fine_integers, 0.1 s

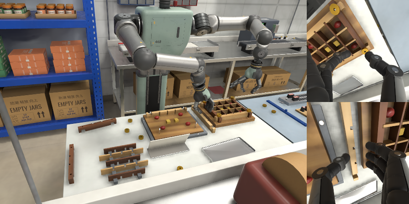R 377 170 77, 0 34 -94, 0 94 34, 32, tips 0 -26 145, 23 24 147, 0 24 147, -23 24 147. L 377 455 171, 0 0 -100, 62 78 0, 28, tips 0 24 145, 23 -101 131, 0 -22 147, -23 -103 129. Base. Camera 1252 -458 713, -81 29 -50, 31 95 4
37724,16953,7698,2,30913,5473,3190,0,-2553,14489,2303,2409,14690,0,2407,14687,-2303,2362,14681,37748,45486,17076,10366,29644,-51,2832,0,2386,14453,2303,-10066,13097,0,-2216,14657,-2303,-10253,12901,0,0,0

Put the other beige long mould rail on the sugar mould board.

37701,16995,7441,0,30902,5471,3182,0,-2568,14484,2303,2419,14684,0,2417,14682,-2303,2322,14675,37738,45499,17066,10363,29647,-50,2809,0,2400,14449,2303,-10335,12835,0,-2162,14650,-2303,-10332,12866,2,-1,5
